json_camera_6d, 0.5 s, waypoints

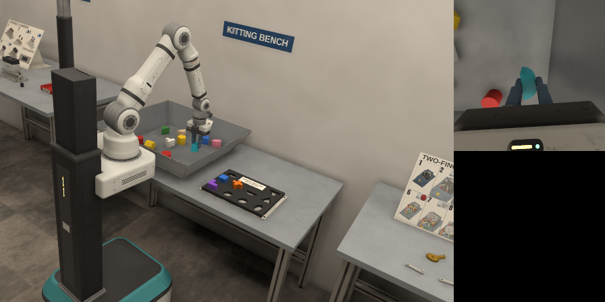R -154 -31 1939, -14 89 44, 88 32 -36, 25. Base. Camera 945, 13 -89 -44
{"arm": {"position": [-0.154, -0.031, 1.939], "rotation": [0.454, -0.335, 0.826, 0.880, 0.315, -0.356], "gripper": 0.025}, "base": [0.000, 0.000, 0.000]}

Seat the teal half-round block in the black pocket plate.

{"arm": {"position": [-0.092, -0.076, 1.860], "rotation": [0.774, -0.179, 0.607, 0.618, 0.423, -0.663], "gripper": 0.000}, "base": [0.000, 0.000, 0.000]}
